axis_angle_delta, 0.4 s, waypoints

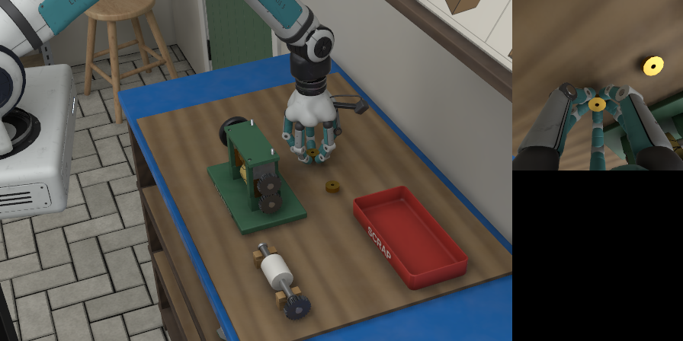R 591 295 38, 0 0 -100, -97 -24 0, 22, tips 0 -19 146, 17 -6 147, 11 15 147, -11 16 146, -19 -6 146. Base. Camera 362 -1067 986, 7 81 -58, 99 -12 -6

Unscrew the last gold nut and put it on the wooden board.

position: -0.1 0.0 -0.6; gripper: 0.7; thumb: 0.0 0.9 -0.5; index: -1.4 0.5 -0.8; middle: -0.9 -1.1 -0.7; ring: 0.9 -1.0 -0.7; little: 1.3 0.2 -0.7
base: 0.0 0.0 0.0
